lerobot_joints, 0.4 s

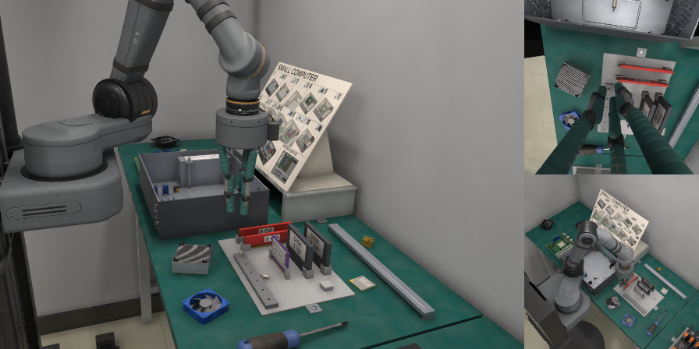R joints -37 82 14 127 -11 46 -18, 382 -99 113, 0 2 -100, 65 76 1, 18. Torso joints 718. Base. Camera 102 -867 491, 37 86 -35, 93 -37 5
{"j1.pos": -36.5, "j2.pos": 81.8, "j3.pos": 13.5, "j4.pos": 127.1, "j5.pos": -10.9, "j6.pos": 46.3, "j7.pos": -17.5, "grip.pos": 14, "t1.pos": 718.4, "forward.pos": 0.0, "left.pos": 0.0, "turn_left.pos": 0.0}

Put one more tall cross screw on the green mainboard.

{"j1.pos": -30.4, "j2.pos": 80.8, "j3.pos": 23.0, "j4.pos": 125.3, "j5.pos": -9.1, "j6.pos": 36.9, "j7.pos": -28.4, "grip.pos": 14, "t1.pos": 718.5, "forward.pos": 0.0, "left.pos": 0.1, "turn_left.pos": 0.0}
